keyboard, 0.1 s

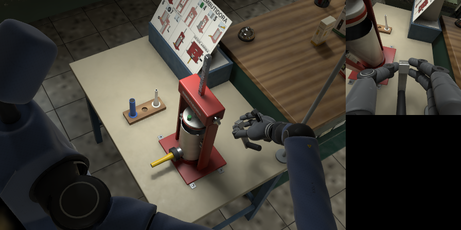R 327 1167 793, -35 71 61, 80 -11 59, 19, tips 0 -20 176, 15 21 177, -15 21 178. Base. Camera 1387, 4 81 58, 100 -5 0

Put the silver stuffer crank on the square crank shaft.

> a4 r11 s22 i3 e1 j3 x15
